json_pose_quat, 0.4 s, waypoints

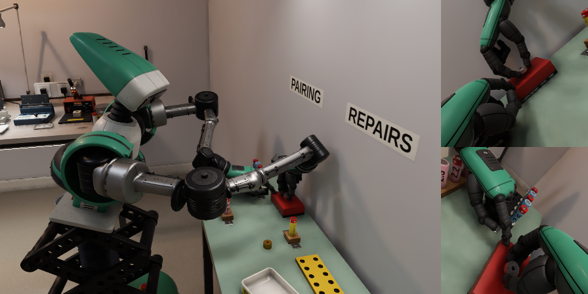R 623 -93 852, 0 0 -100, -23 97 0, 16, tips 15 30 124, 24 60 125, 5 62 125, -10 42 56, -22 42 51. L 533 -43 815, 41 -3 -91, -91 3 -41, 0, tips 33 -78 95, 28 -109 122, 5 -40 64, -10 -38 59, -22 -38 54. Base. Camera 369 -998 1402, 4 92 -39, 100 -5 -1
{"right": {"position": [0.623, -0.093, 0.852], "rotation": [0.000, -0.115, 0.993, -0.001], "gripper": 0.016, "thumb": [0.015, 0.030, 0.124], "index": [0.024, 0.060, 0.125], "middle": [0.005, 0.062, 0.125], "ring": [-0.010, 0.042, 0.056], "little": [-0.022, 0.042, 0.051]}, "left": {"position": [0.533, -0.043, 0.815], "rotation": [0.140, -0.678, 0.704, -0.156], "gripper": 0.000, "thumb": [0.033, -0.078, 0.095], "index": [0.028, -0.109, 0.122], "middle": [0.005, -0.040, 0.064], "ring": [-0.010, -0.038, 0.059], "little": [-0.022, -0.038, 0.054]}, "base": [0.000, 0.000, 0.000]}

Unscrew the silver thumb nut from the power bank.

{"right": {"rotation": [0.000, -0.084, 0.996, -0.006], "gripper": 0.015, "thumb": [0.015, 0.029, 0.124], "index": [0.023, 0.061, 0.125], "middle": [0.006, 0.063, 0.125], "ring": [-0.010, 0.041, 0.056]}, "left": {"position": [0.533, -0.041, 0.808], "rotation": [0.133, -0.680, 0.707, -0.142], "index": [0.028, -0.100, 0.125], "middle": [0.005, -0.041, 0.064], "ring": [-0.010, -0.037, 0.059]}}
